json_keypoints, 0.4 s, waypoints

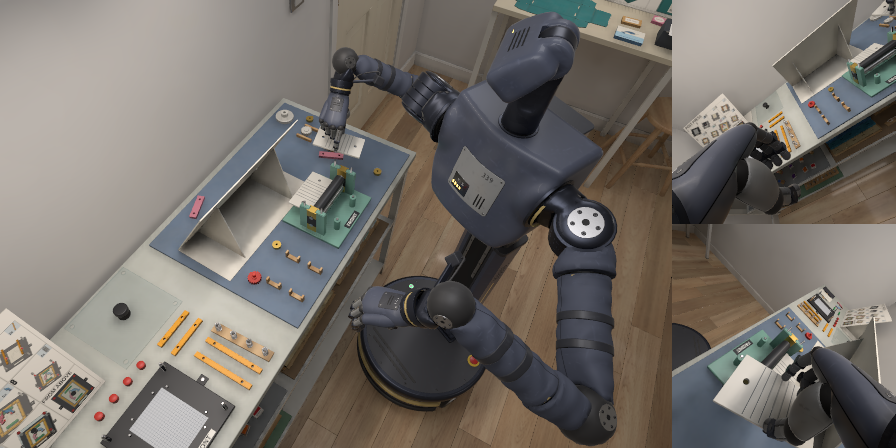R 169 -442 205, -2 -1 -100, 75 66 -3, 37, tips 16 10 125, 16 80 126, 6 45 62, -10 42 56, -22 42 51. L 460 121 342, 0 0 -100, -50 87 0, 34, tips 15 -23 125, 21 -72 125, 4 -71 126, -12 -72 122, -27 -74 109. Base. Camera 762 366 1194, -34 -46 -82, -83 56 4
{"right": {"points": [171.9, -440.7, 324.5, 147.4, -461.0, 205.4, 190.5, -423.6, 203.8], "thumb": [16.0, 10.3, 124.9], "index": [15.8, 80.2, 125.7], "middle": [6.5, 44.7, 62.4], "ring": [-10.4, 42.4, 55.7], "little": [-22.0, 41.9, 50.6]}, "left": {"points": [460.2, 120.8, 461.9, 447.0, 144.1, 341.9, 473.6, 97.6, 341.9], "thumb": [15.3, -23.0, 124.9], "index": [21.3, -71.6, 125.3], "middle": [3.8, -71.3, 125.6], "ring": [-12.3, -72.1, 121.8], "little": [-27.3, -74.0, 109.5]}, "base": [0.0, 0.0, 0.000]}

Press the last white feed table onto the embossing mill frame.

{"right": {"points": [188.2, -378.0, 326.7, 173.7, -400.2, 207.9, 190.0, -361.8, 206.0], "thumb": [17.5, 44.0, 117.7], "index": [18.9, 47.5, 117.2], "middle": [6.5, 44.8, 62.8], "ring": [-10.6, 42.7, 55.4], "little": [-21.5, 41.6, 51.2]}, "left": {"points": [460.9, 120.3, 461.6, 447.4, 143.8, 341.6, 474.3, 96.9, 341.6], "thumb": [15.4, -23.2, 124.9], "middle": [3.8, -72.0, 125.6], "ring": [-12.3, -72.0, 121.8], "little": [-27.3, -73.8, 109.5]}}
